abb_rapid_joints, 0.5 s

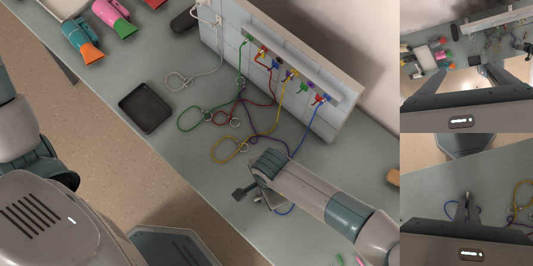R joints 87 21 -112 117 -104 71 115, 464 -45 12, 0 0 -100, 28 96 0, 8. L joints -18 136 33 81 133 -102 17, 517 453 555, 0 0 -100, 0 -100 0, 128. Torso joints 708. Base. Camera 220 -206 1185, 18 33 -93, 77 -63 -7
T_ROB_R: MoveAbsJ [86.6,21.0,-111.6,117.2,-103.9,71.3,115.5], vmax, fine, tool0;
T_ROB_R: g_MoveTo 8.3;
T_ROB_L: MoveAbsJ [-17.9,136.5,33.4,80.5,132.8,-102.4,16.7], vmax, fine, tool0;
T_ROB_L: g_MoveTo 128.0;
Set_torso [707.8];
Set_base [0.0,0.0,0.0];

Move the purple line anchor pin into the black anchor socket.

T_ROB_R: MoveAbsJ [93.4,21.1,-108.6,119.8,-96.1,73.2,101.4], vmax, fine, tool0;
T_ROB_R: g_MoveTo 0.0;
T_ROB_L: MoveAbsJ [-17.9,136.5,33.5,80.4,132.8,-102.5,16.7], vmax, fine, tool0;
Set_torso [706.8];
